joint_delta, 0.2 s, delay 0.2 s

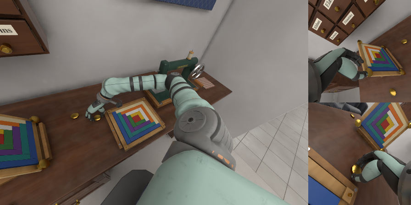R joints 55 66 -54 104 106 -54 -18, 507 -189 13, 1 4 -100, 33 94 4, 27, tips 13 21 104, 20 60 105, 5 60 105. L joints 98 66 -46 128 122 -128 126, 466 129 305, 0 0 -100, -100 0 0, 25, tips 12 -21 104, 20 -59 105, 5 -58 105. Torso joints 169. Base. Head -54 41. Camera 164 -78 522, 27 -60 -75, -79 -58 18

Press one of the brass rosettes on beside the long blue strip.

R512517507518517489514485t501516496i499494499m500493498 L501501500501501500501499t500500500i500500500m500500500 B500500500
